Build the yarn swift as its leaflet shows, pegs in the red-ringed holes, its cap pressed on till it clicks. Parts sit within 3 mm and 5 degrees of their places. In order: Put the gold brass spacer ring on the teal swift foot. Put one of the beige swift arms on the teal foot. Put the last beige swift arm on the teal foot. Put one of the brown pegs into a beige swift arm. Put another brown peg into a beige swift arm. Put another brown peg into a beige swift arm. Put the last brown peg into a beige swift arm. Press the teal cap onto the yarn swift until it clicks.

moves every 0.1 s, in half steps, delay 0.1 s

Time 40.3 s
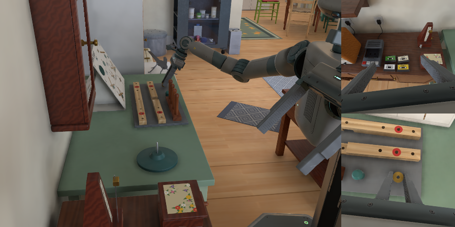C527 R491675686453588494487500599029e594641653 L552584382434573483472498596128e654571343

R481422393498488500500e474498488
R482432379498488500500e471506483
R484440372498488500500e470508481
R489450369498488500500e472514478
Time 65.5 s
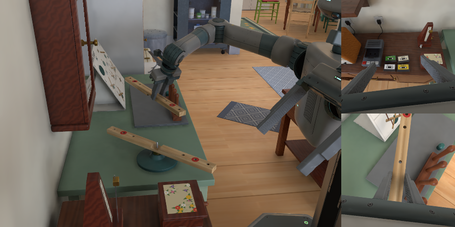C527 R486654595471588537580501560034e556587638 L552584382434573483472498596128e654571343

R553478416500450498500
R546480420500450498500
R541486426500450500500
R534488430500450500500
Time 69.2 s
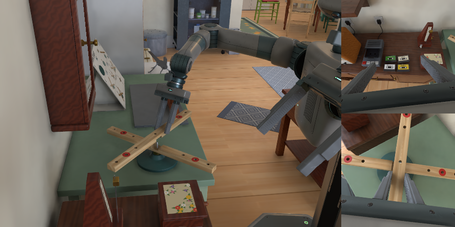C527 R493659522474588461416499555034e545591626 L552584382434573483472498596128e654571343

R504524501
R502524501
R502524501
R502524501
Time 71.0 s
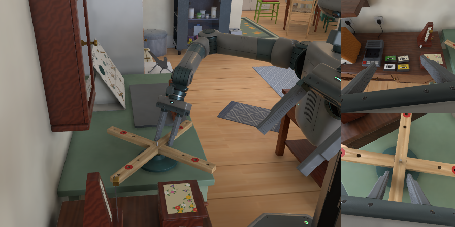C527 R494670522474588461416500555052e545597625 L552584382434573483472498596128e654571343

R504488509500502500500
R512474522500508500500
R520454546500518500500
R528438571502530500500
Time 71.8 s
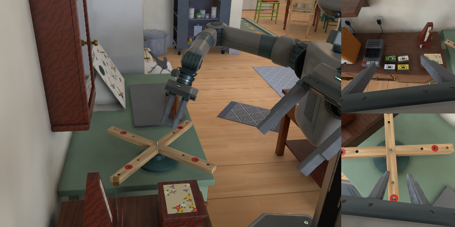C527 R499657538466589468432500573049e553591636 L552584382434573483472498596128e654571343

R521452614501548498500
R519456617501548498500
R517458617501548498497
R515460618503550497500e564480548
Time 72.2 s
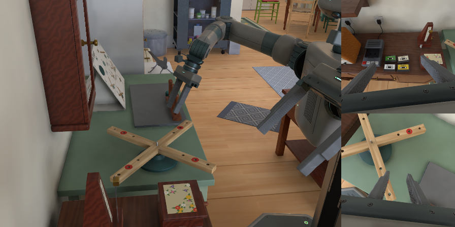C527 R502649557460589479455500589046e565586646 L552584382434573483472498596128e654571343

R517462617503550495500e563480544
R518464619501548496500e563482538
R519470617501548496497
R519482615501544498500
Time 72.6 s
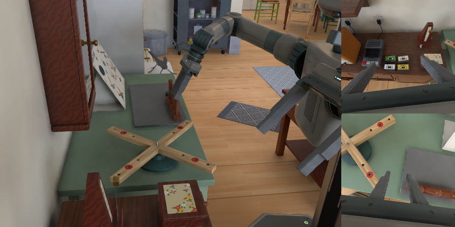C527 R505643579457590493485501599043e579583656 L552584382434573483472498596128e654571343

R517496601501538498500
R514512579502528500500
R509516551500518500500
R504514526
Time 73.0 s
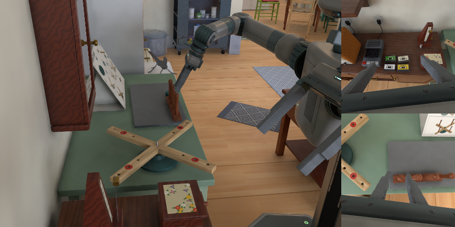C527 R507643594458591501504500600043e587585660 L552584382434573483472498596128e654571343

hold
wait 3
R502498501
R500508502
R497526503
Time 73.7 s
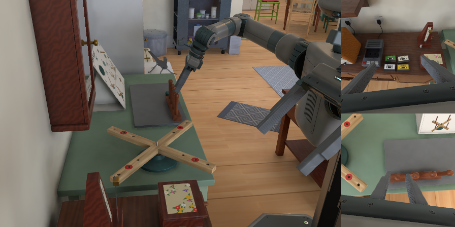C527 R507644595458591502505500600043e588585661 L552584382434573483472498596128e654571343

R496554501
R496578501e491522496
R500590500
R500588502
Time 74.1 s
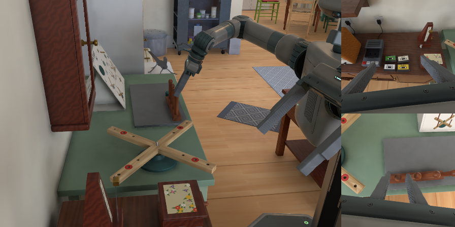C527 R507652595458591502505500600043e587588661 L552584382434573483472498596128e654571343

R502576501
R502558501
R502538500
hold
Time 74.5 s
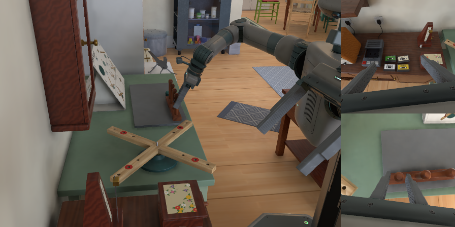C527 R506666596458591502505500600043e586594661 L552584382434573483472498596128e654571343

hold
hold
R502498500500500500460
R502498500500500500460
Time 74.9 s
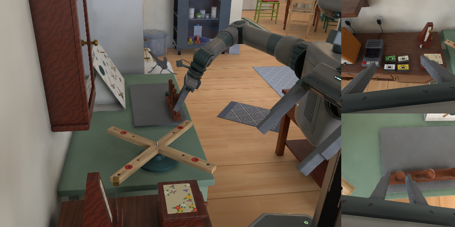C527 R506668595458591502505500600043e586594661 L552584382434573483472498596128e654571343

R502498500500500500461
hold
R502498501
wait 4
R502480500
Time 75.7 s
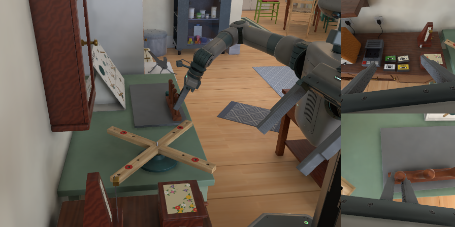C527 R506668595458591502505500600017e586594661 L552584382434573483472498596128e654571343

R500460498
R496440493
R487434481
R470434454e447466470
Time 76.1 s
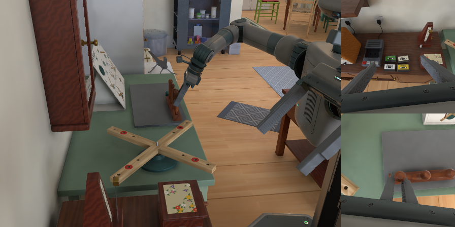C527 R506660594458591502505500600017e586591660 L552584382434573483472498596128e654571343

R451438428e417462451
R435446405e394460430
R428454395e386468417
R424460389e389472411
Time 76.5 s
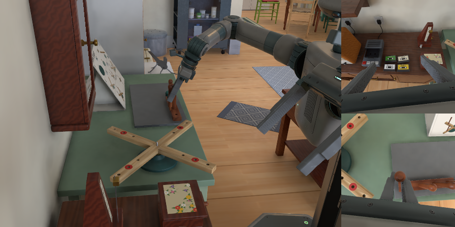C527 R496651581458591502505500600017e570585650 L551584382434573483472498596128e654571343

R424464387500500502500e393474403
R424466387e400476399
R423468385e407476396
R422472386
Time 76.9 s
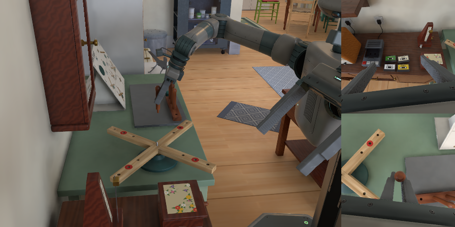C527 R484646564458591502506500600017e557582638 L551584382434573483472498596128e654571343

R422478388
R425490391
R431502398
R444514419
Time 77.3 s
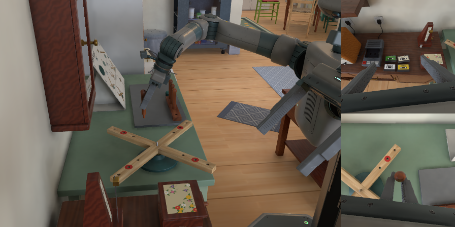C527 R471643545458591503506500600017e543579620 L552584382434573483472498596128e654571343

R461520444
R480516470
hold
hold
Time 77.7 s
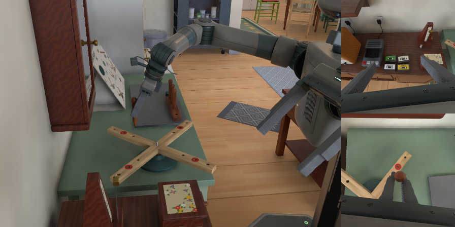C527 R464647535458591503505500600017e536582607 L551584382434573483472498596128e654571343

hold
R484504504
R466510504
R448518505e487512472
R441522505
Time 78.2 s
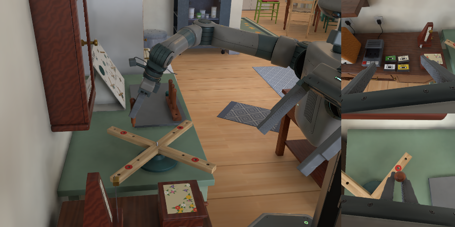C527 R462647535458591502505500600017e535582606 L552584382434573483472498596128e654571343

R452526504
R466528504
R484526502
R494524501
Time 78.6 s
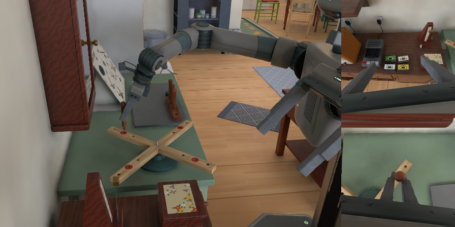C527 R453652536458591502505500600017e533585602 L551584382434573483472498596128e654571343

R499520502497500497500
R497520505494500493500
R497520505493500487500
R497524505491500488500
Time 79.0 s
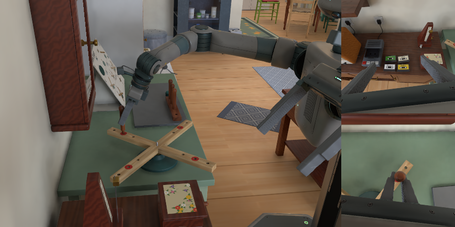C527 R452656536459591501505501600017e533588601 L552584382434573483472498596128e654571343

R499526504494500491500
R503532503497500495500
R504532501
R504532501500500498500
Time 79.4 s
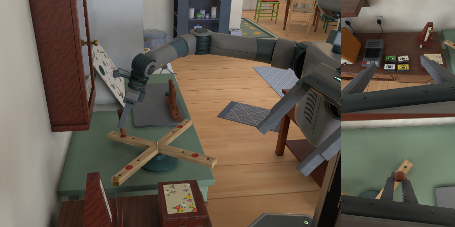C527 R452660536465594498505505600017e532591601 L552584382434573483472498596128e654571343

R502524501
R502514501
R502498501500500502500
R502486501503500505500
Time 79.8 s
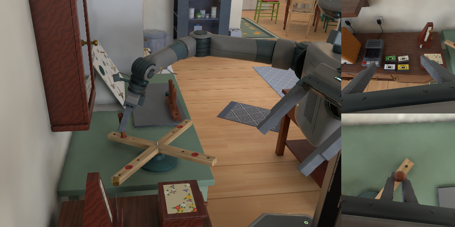C527 R452664536465594497505505600017e532593601 L552584382434573483472498596128e654571343

R502480501504500509500
R504476501507500511500
R504476501507500511500
R504478499507500511500
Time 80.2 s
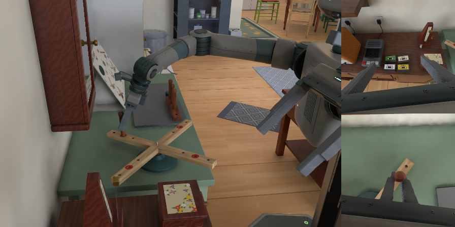C527 R452661536461592500505502600017e532591602 L551584382434573483472498596128e654571343

R504486499
hold
R502496501
hold
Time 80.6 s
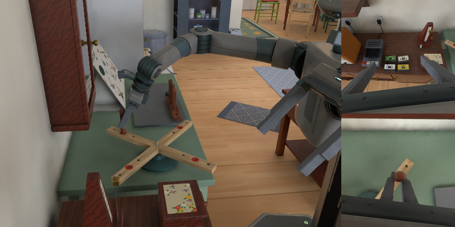C527 R452659536458591502505500600017e533589602 L551584382434573483472498596128e654571343

hold
hold
R502498501500500500525
hold
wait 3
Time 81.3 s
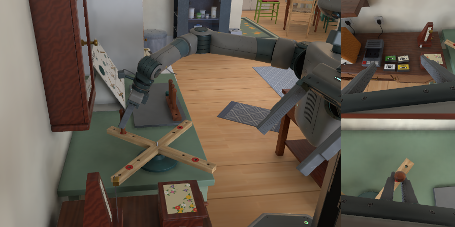C527 R452659536458591502505500600033e533589602 L552584382434573483472498596128e654571343

hold
R505496503
R517486504
R535472510
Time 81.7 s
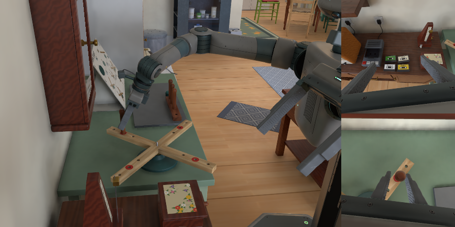C527 R453659536458591502505500600042e533589602 L552584382434573483472498596128e654571343

R561456522e522466546
R582446539
R592446563
R593452584 L503498503
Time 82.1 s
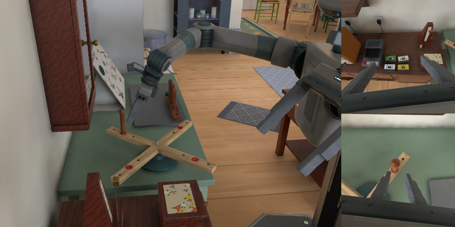C527 R462652539457590502505500600042e536585608 L552584382434573483472498596128e654571343

R585462600
R579468608
R573474616e580490605
R569474619e585490600
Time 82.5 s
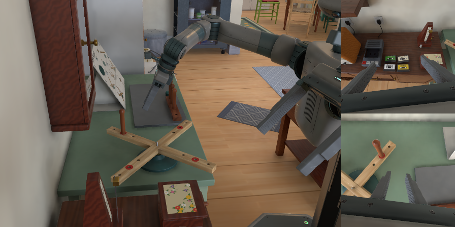C527 R476645555457590502505500600042e546581626 L552584382434573483472498596128e654571343

R564474622e590490595
R564476622
R560480623
R560482623
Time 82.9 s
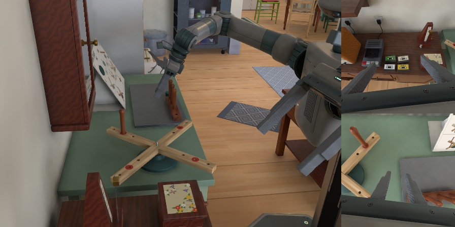C527 R488641578457590502505500600042e566580646 L552584382434573483472498596128e654571343

R560486623
R560490621
R558504615
R554516606e602520553
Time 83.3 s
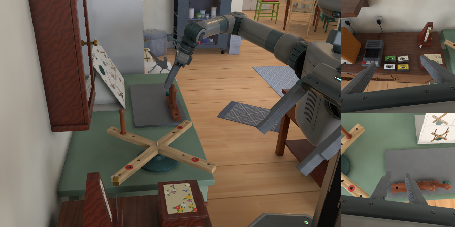C527 R498639598457590502505500600042e585584659 L552584382434573483472498596128e654571343

R544526584
R529526559
R518520530
hold
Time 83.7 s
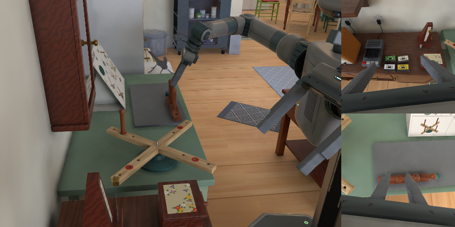C527 R504643609458591502505500600042e595586664 L552584382434573483472498596128e654571343

hold
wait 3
R500498500
R500498498
hold
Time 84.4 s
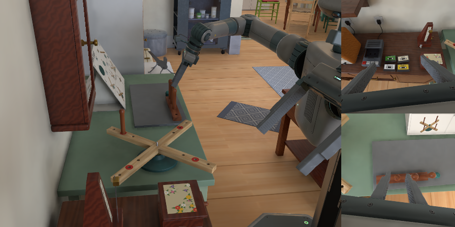C527 R504644610458591502505500600042e597587665 L552584382434573483472498596128e653571343

hold
hold
R502518500
R502540500
R502570500
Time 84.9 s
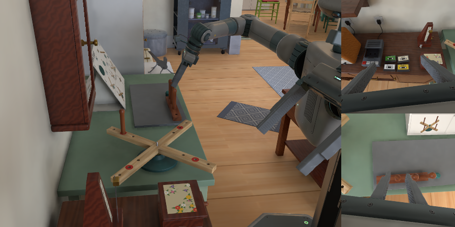C527 R504645610458591502505500600042e596587664 L552584382434573483472498596128e654571343

R502586501
R502590501
R502584501
R502566500
